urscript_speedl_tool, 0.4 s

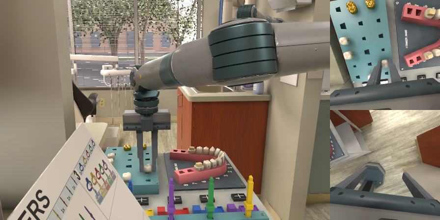R 345 146 1241, 0 100 0, 44 0 90, 128. L -50 355 745, 1 100 0, 100 -1 8, 24. Base. Camera 374, 0 24 97, 100 0 0

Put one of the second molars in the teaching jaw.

speedl(in_tool([0.000, 0.000, 0.000, 0.00, 0.00, 0.00]), a=5) # right
rq_move(0) # right
speedl(in_tool([0.003, 0.002, -0.086, 0.02, 0.00, -0.11]), a=5) # left
rq_move(210) # left
set_base([0.000, 0.000, 0.000])
